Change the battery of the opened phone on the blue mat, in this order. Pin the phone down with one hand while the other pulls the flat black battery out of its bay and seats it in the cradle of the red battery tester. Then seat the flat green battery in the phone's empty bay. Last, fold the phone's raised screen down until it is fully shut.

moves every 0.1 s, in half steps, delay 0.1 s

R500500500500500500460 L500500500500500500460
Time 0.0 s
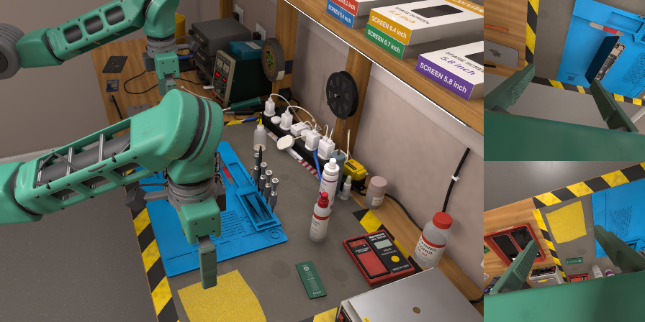C539 R484636357500600500464500593104e395606359 L455636475500600500536500407104e364599472

R499502512500490498460 L499504494501506496460
R501506531500472498460 L498508483502516492460
R499510559501448496500e496518518 L496518471505530487500e487514493
R502514584500426492460 L494524460508542481500
R501514598498412489460 L494528454511548478460
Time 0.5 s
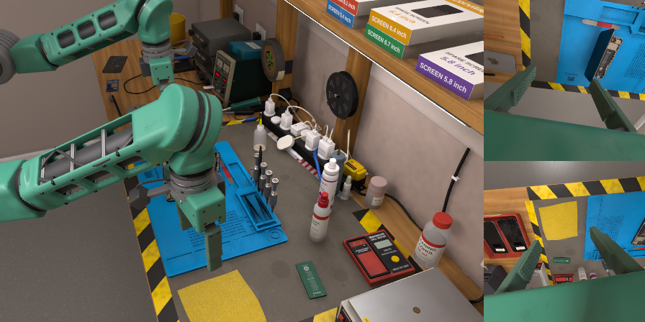C539 R484637367503600501436501577081e394609362 L455639470508600502519501402091e359604470

R500514602498408489460 L491528449513550476460
R502516603496408491460 L495526450517550477460
R504516603496408491460 L495526450519550478460
R501516607494408489460 L495528450521550480460
R502516605494408489460 L495528450523550480460
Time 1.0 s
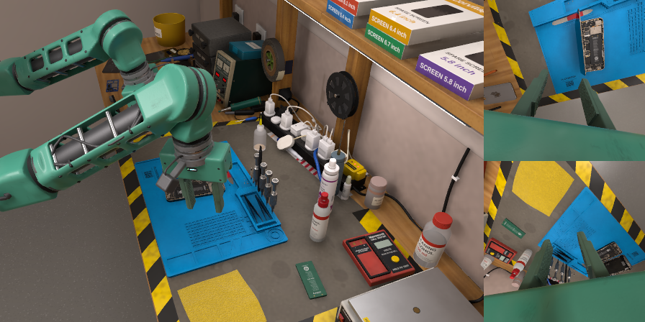C539 R485641393510599502401510508036e392612370 L453645458530595508477515404047e345615465

R500516602492410488464 L495526450525548481460
R502516603490408488500 L493526449525548481462
R502514605489408485500 L493526449527546481500
R502514603488410487500 L493526449531546482500
R502514603487410487500 L493526449533544481500
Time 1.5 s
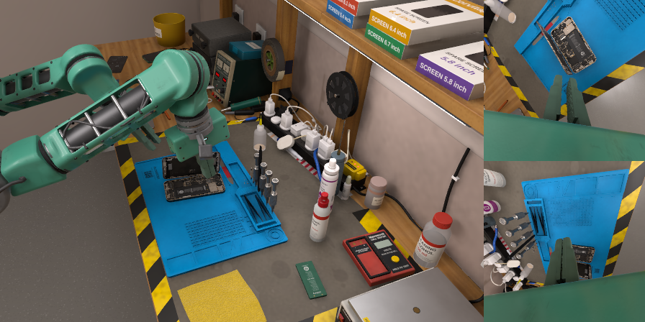C539 R485645418518598504426516435000e392613378 L451652445549586513446542427002e333624463

R502514603485410486500 L493526449534544483500
R501522597485414486500 L497528456532538485500
R502530584485420486500 L505530466532534486500
R501546560486432489500 L512532482525526489500
R501562535488444491500 L511526494516516493500
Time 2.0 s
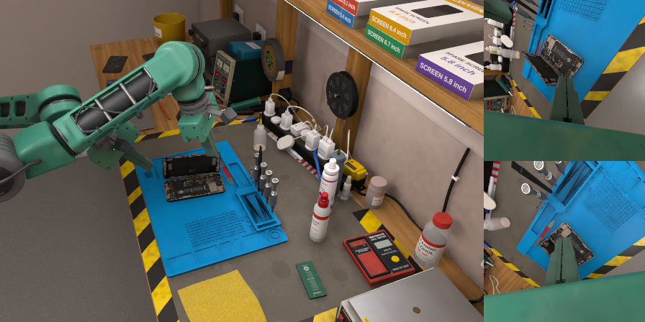C539 R486652440524597506488509401000e393613387 L451659436564575517435565460000e326629463

R500556516493462496500 L508514502
R501530506497482497500 L504504501500502498500
hold
R500500500500500500500
hold
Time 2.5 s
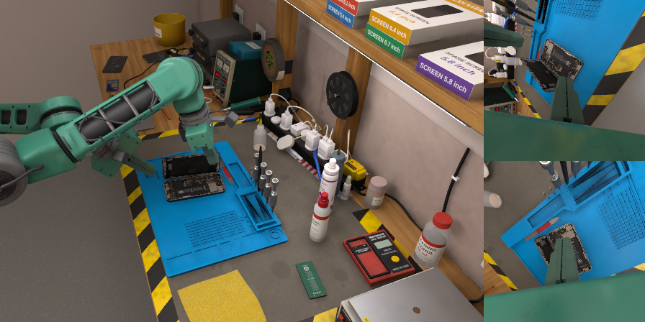C539 R486659442525597506506505400000e392616387 L452661436566573517435567464000e325630463

hold
L498500500
R498500498 B501500501
R497500495 L495500497500502500500 B502499502
R495500493500502500500 L495498495 B503498504
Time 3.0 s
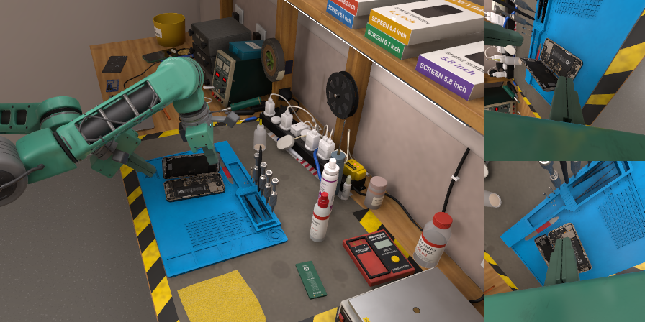C539 R486659442525597507506505400000e393616387 L452661436566573517435567464000e325630464

R492500490 L492500492500502500500 B504497505
R488500487500504500500 L490500490500502500500 B505496507
R487500485500504500500 L486500489500504500500 B507495508
R485498482500504500500 L483500486500504500500 B508495509
R484500480500504500500 L483500486500504500500 B509495511
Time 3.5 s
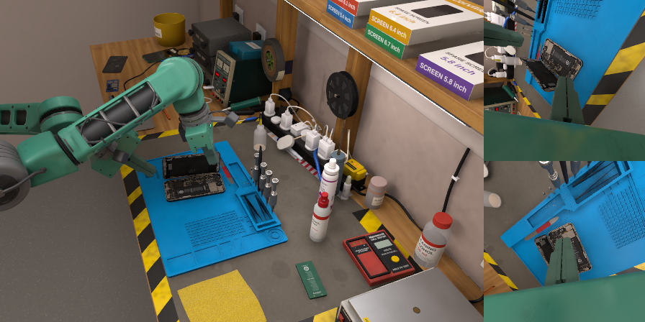C539 R486659442525597507506505400000e394617385 L452660436566573517435567464000e325630463

R480502479500506500500 L481500486502506500500 B509494512
R478502477500506500500 L477500483502506500500 B510493513
R477498473500506500500 L476500478500506500500 B511492514
R478500471500506500500 L476502478500506500500 B512492515
R475500472500506500500 L476500480500506500500 B513492515
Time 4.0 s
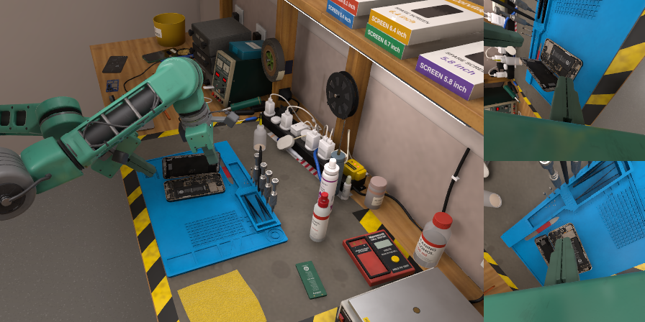C539 R486659442525596507506506400000e397620382 L452661436566573518435567464000e325631463

R474502470500508502500 L472500479500506500500 B514492516
R474500470500508502500 L472500478500508500500 B514491517
R472500467500508500500 L470500477500508500500 B514491517
R470500467500506500500 L471500475500508500500 B514491517
R470500467500508500500 L468500477500508500500 B514491517
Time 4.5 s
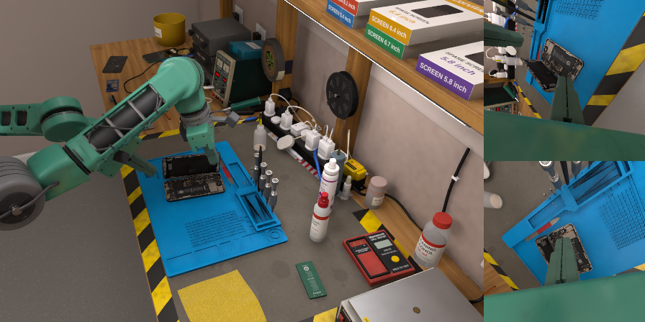C539 R486659442525597507506506400000e401623379 L452661436566573517435567465000e325631462

R472500469498508500500 L470500477500508500500 B514491518
R472500469498508500500 L470500477500506500500e477494509 B514491518
R472500469500506502500 L470500477500506502500e479494510 B514491517
R472500467500506502500e485502484 L472500478500508500500e479492510 B514491517
R474500468500508500500e477514476 L474502478500508500500 B513491516
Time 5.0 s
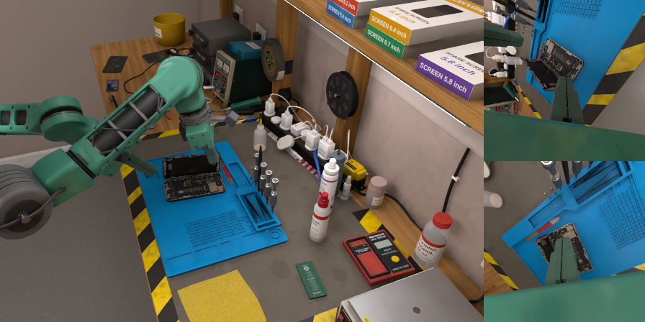C539 R486659443525597507506505400000e405624375 L453660436566573517435567464000e325631463

R473500472500508500500e475514476 L474500480500506500500 B513492515
R475502472500506500500e476512478 L474500480500506502500 B512492514
R479500475500506500500e478508479 L475500482500506500500 B511493514
R478500477500506500500e480506481 L477500483500506500500 B510493514
R478500479e482504482 L479502483500504500500 B510494512
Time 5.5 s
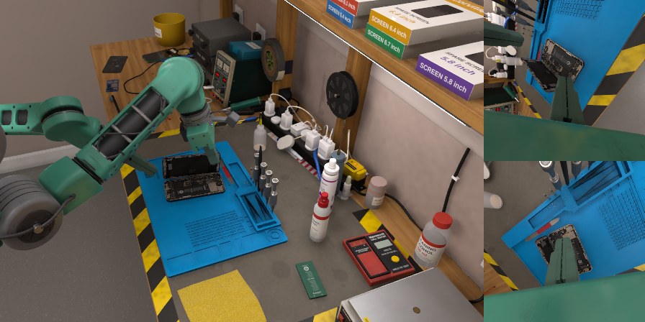C539 R486659443525596507506506400000e409627372 L453660436566573517435567464000e326631463

R482500480500504500500e483504484 L483500486500504500500 B509494511
R487500483500504500500e487504487 L485500486500504500500 B508495509
R487500485500504502500 L484500488500504500500 B506496508
R488500487 L488502491 B505497506
R490500490500502500500 L491500494500502500500 B504497505
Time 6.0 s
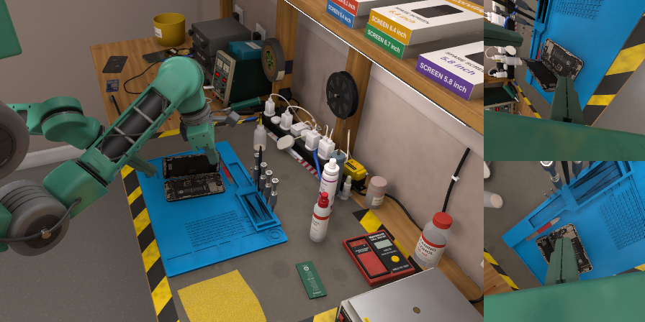C539 R486659443525597507506506400000e412628370 L453660436566573518435567464000e326631463

R493502492 L493500494 B503498504
R497502495498502500500 B502498503
hold
hold
hold
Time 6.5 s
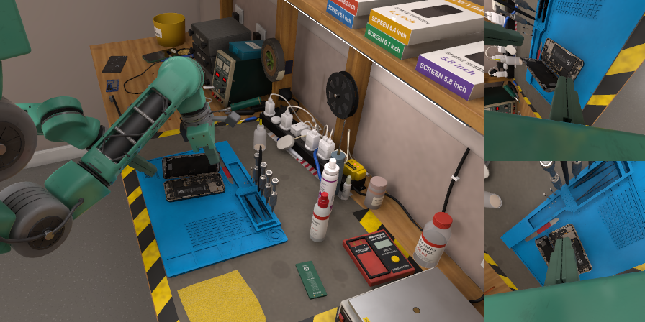C539 R486659443525597506506505400000e413628370 L453660436566573518435567464000e326631463

R498500500
hold
hold
R500502500 L500502500
R500512500498494500500 L506510501504504499500
R498528500498488500500e498502498 L512520503509508498500e500516500
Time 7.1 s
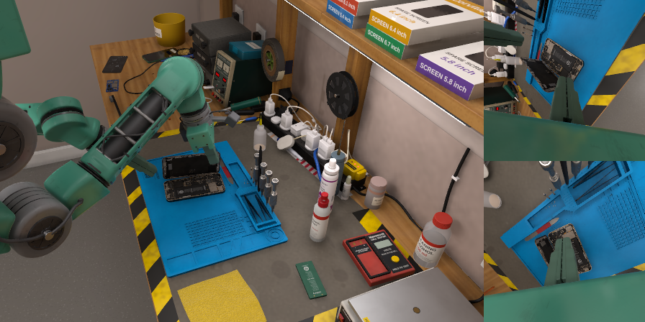C539 R486660443525597506507504400000e413628370 L453661436566573518435568465000e326631463

R498546500496480499500e495500495 L519532506513514495500e500526498
R498558500494476499500e493498492 L525540508518516494500e500532498
R498552500495478497500e493496492 L523538505518514494500e502528498
R498540500497482497500 L518528504513512495500e502522498
R498522500 L510516502
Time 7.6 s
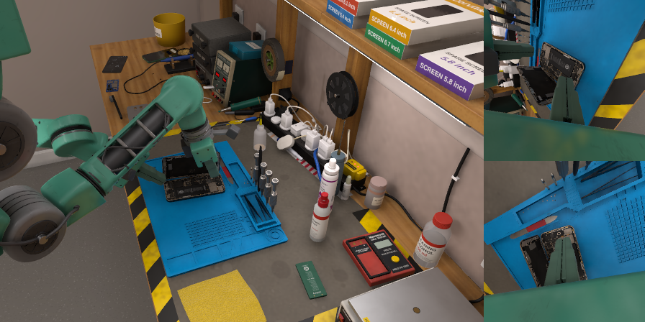C539 R486671442525597506524500403000e411628367 L458669437571567519435574482000e327637463

R498510500500496500500
hold
hold
hold
R500516500e500516500 L504514501e500498500
R500530500 L508528502
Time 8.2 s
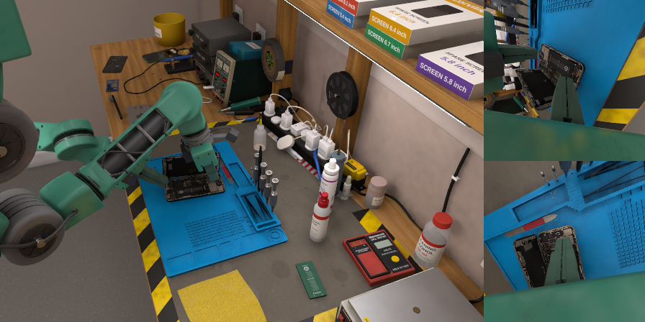C539 R486672442525597507526500403000e410630367 L459670438572567519435574483000e327637463

R498534500 L509532504
R498524500 L507524504
R496518499 L502526502500500502500
R497516497 L494528501
R493514496500500502500 L494520501
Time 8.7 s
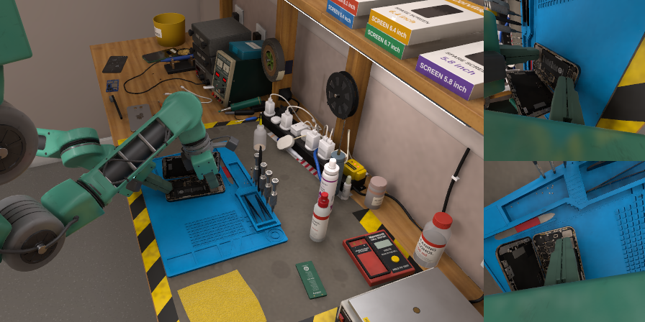C539 R485679442525597507526500403000e410632366 L460676438572567519435574483000e327639462

R493514494497500503500 L492522500499500504500
R491516494
R489516494e500526500 Le504520499
R487516493
R485518495
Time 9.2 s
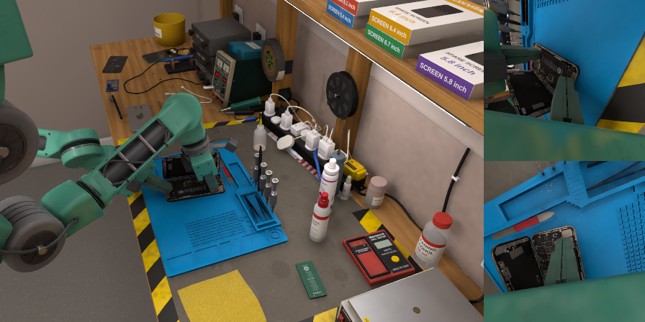C539 R485679442525597506526500403000e410635366 L460676438572567519435574483000e327640463

R485518495
R485518495499500504500
R485518493
R485520493
R483520494497500505500
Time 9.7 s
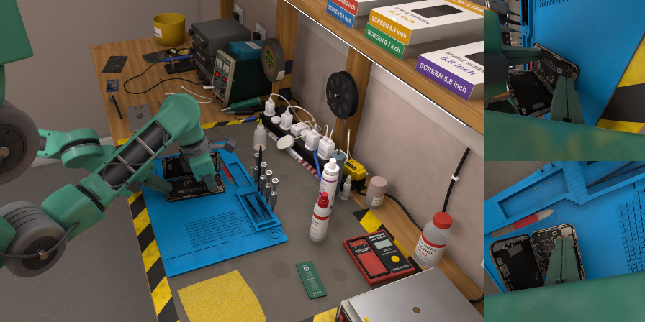C539 R484679442525597507526500403000e409636365 L460676438572567518435574482000e327640463

R481522494
hold
hold
R479526491498500508500
R478532489495500511500
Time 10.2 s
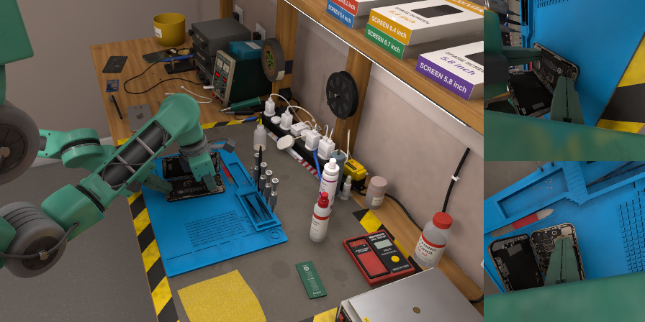C539 R484679442525597507526500403000e409635365 L460676438572567518435574482000e327640463

R474538488494500519500
R472542488490500526500
R470542487489500530500e521508525 Le505512497
R470542485489500530500e522508523
R470542485490500528500
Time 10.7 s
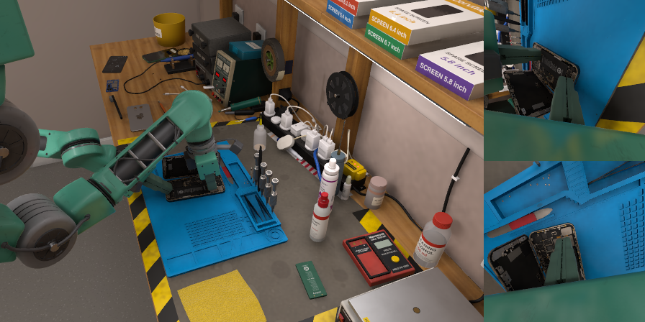C539 R483680442510599503526500403000e414635371 L460676438572567518435574482000e327640463

R472542486490500526500
R472540486491500525500
R472540488493500523500
R472538488493500521500
R472538486494500519500
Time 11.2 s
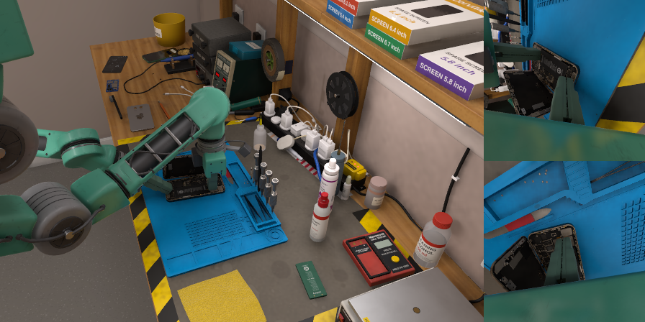C539 R483680442496600499526500403000e419632375 L460676438572567518435574482000e327640463

R474538486493500515500
R478536487e505510505 Le500500498
R486528491
R493518494497500505500 Le504510499
R498510498500500502500
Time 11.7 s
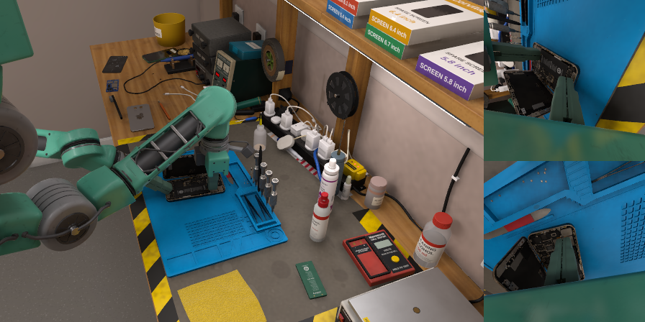C539 R482680442492600498526500403000e421632377 L460676438572567519435574482000e327640462

R506502499500500498500
R508494502
R506486501501500496539
R499476504504500491500
R493470505505500485500
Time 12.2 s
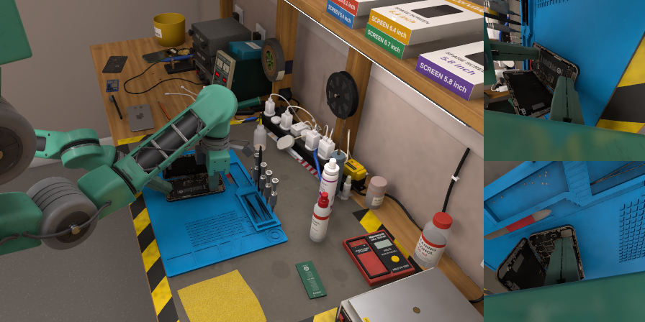C539 R484677442495600499526500403000e421632377 L460676438572567519435574483000e327640462

R472480498e474512478 Le498500500
R459488491e475516476 Le498498500
R465500490
R479504493
R493506496
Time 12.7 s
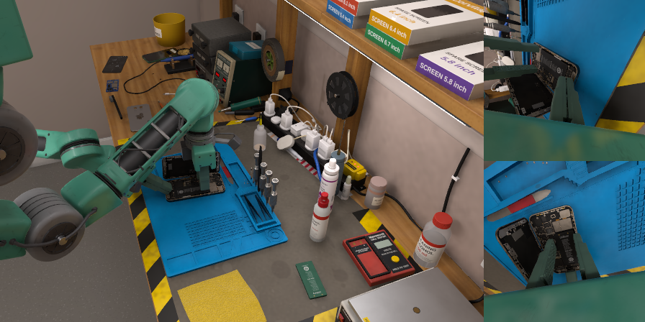C539 R477675441500600500526500403041e416634373 L460676438572567519435574483000e327640462

hold
R498502500
hold
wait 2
R500508500
R498514500
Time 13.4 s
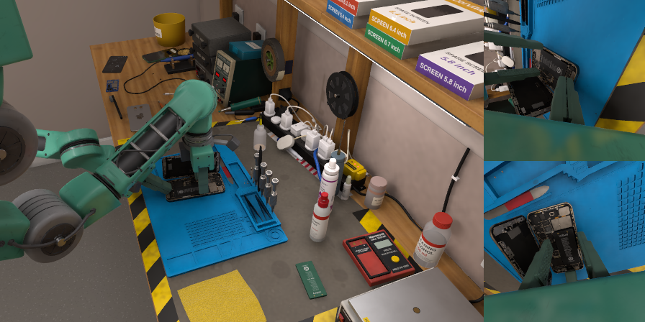C539 R476675441499600500526500403045e415635372 L460676438572567519435574483000e327640463

R498518500
R498516498
hold
hold
hold
R498504498498500500481
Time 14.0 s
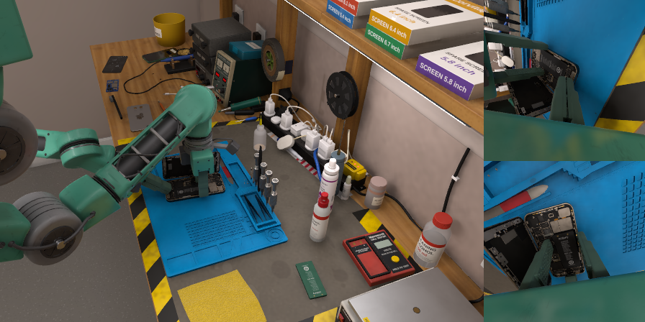C539 R476678441500600500526500403045e415636372 L460676439572567519435574483000e327640463

hold
hold
R498504500
hold
hold
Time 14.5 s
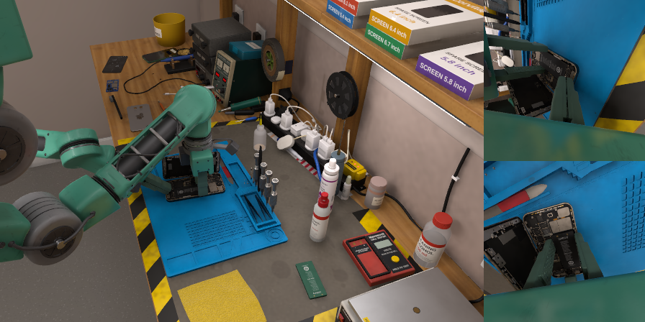C539 R476678441500600499526499403036e415636372 L460676438572567519435574483000e327640463

hold
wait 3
R500496500
R500492500
R502486500
R502482498
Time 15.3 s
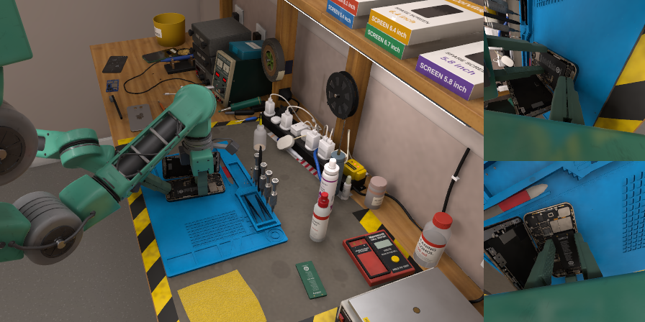C539 R476677441500600499526499403035e415635372 L460676438572567519435574482000e327640463

R503478497
R506474489
R514466474500494500500
R524460456500486500500
R535466432500472500500
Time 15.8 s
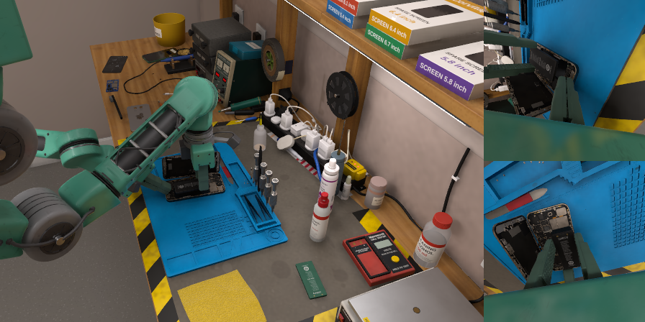C539 R478671438500600500528500404035e415632371 L460676438572567519435574482000e327640463

R547476416500462500500 Le502512498
R554486403500452500500
R559490398500448500500
R560494396498444500500
R562492397498442500500
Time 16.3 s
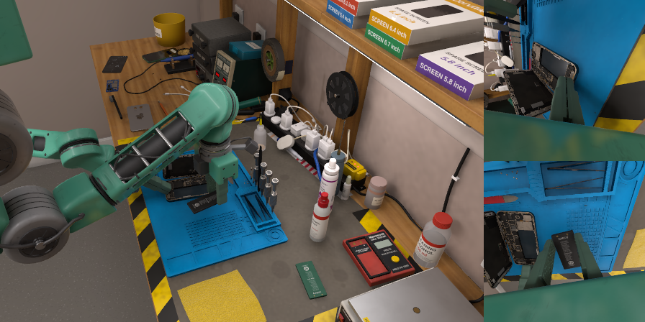C539 R490666416500600501561501420035e413629368 L460676438572567519435574482000e327641463

R564494403498444500500
R571494411498444500500
R584496426498444500500
R595498441500444498500
R606500456500446498500
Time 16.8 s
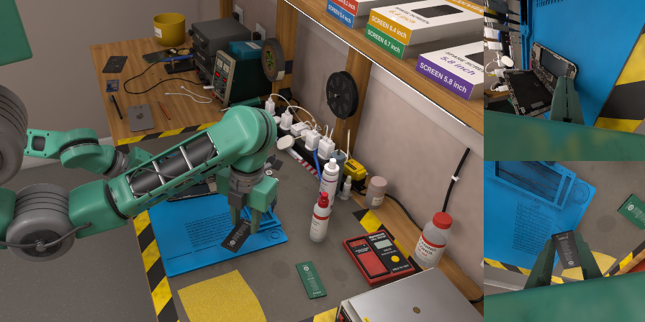C539 R508665394499600500591501457035e423628370 L460676438572567519435574483000e327641463

R612502465500446498500
R619500471498446498500
R619502473500446498500
R614502486500452498500
R609502499500458498500
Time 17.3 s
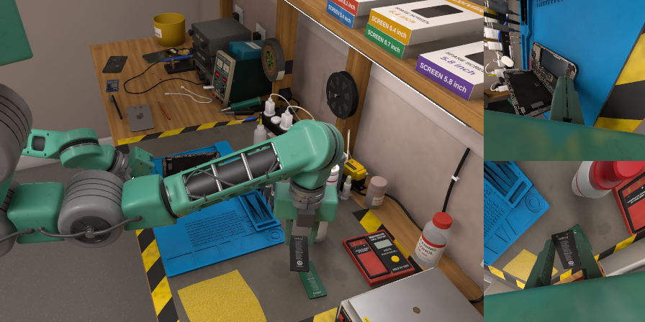C539 R535665385499600500600501502035e447621372 L460676438572567519435574483000e327641463

R604500519500464498500
R597502532500472498500
R588510540500478498500
R574516537501484496500
R551520528501490496500
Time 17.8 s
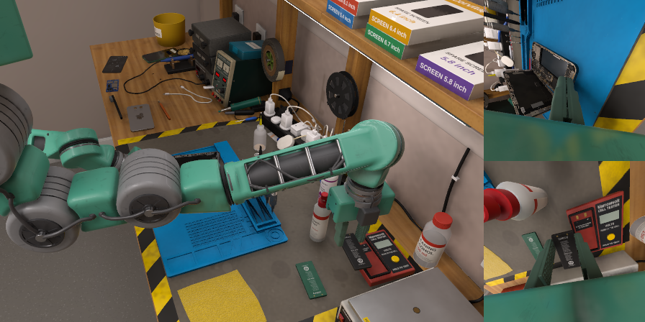C539 R559666390499600500596501527035e469612376 L459676438572567519435574483000e327641463

R531520519
R514514511
hold
hold
hold
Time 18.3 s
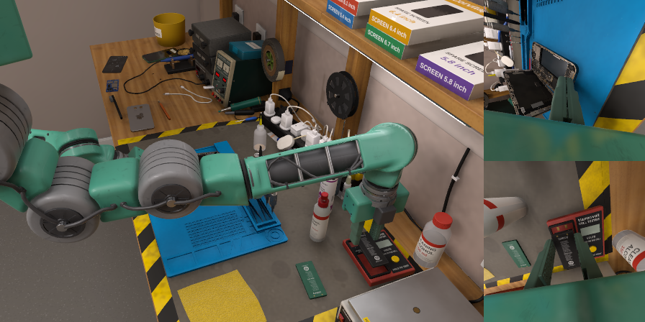C539 R565669393500600500595500530035e472611377 L459676438572567519435574483000e327641463

hold
R497512497497498505500
R493522496495498511500
R495524497495498511500
R498518498
